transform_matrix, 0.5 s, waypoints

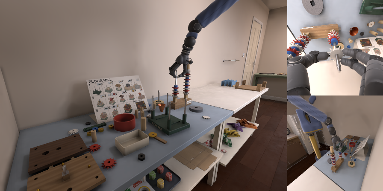R 149 -942 256, 20 -25 -95, 94 31 12, 35, tips 0 -29 158, 15 29 160, -15 26 159. Base. Camera 608 9 376, -19 -95 -25, -98 20 -1
matrix: -0.267 0.943 0.200 0.149 0.915 0.313 -0.253 -0.942 -0.301 0.116 -0.947 0.256; gripper: 0.035; thumb: 0.000 -0.029 0.158; index: 0.015 0.029 0.160; middle: -0.015 0.026 0.159
base: 0.000 0.000 0.000

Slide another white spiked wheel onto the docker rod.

matrix: -0.268 0.943 0.200 0.148 0.915 0.314 -0.255 -0.941 -0.303 0.115 -0.946 0.204; gripper: 0.031; thumb: 0.000 -0.027 0.158; index: 0.015 0.027 0.160; middle: -0.015 0.026 0.160
base: 0.000 0.000 0.001
